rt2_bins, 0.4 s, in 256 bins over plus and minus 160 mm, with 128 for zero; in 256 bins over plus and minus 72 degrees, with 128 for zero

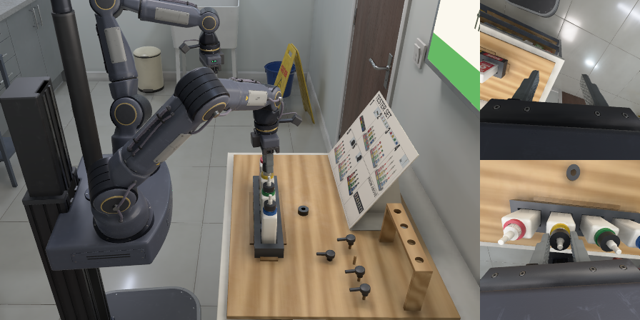R 473 -4 175, 6 1 -100, 8 -100 0, 32. L 319 329 295, 0 0 -100, -23 97 0, 67. Base. Camera 292 -1119 907, 7 84 -53, 100 -9 0

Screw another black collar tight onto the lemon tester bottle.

0 128 128 126 128 128 128 210 128 128 128 128 128 128 99 128 128 128
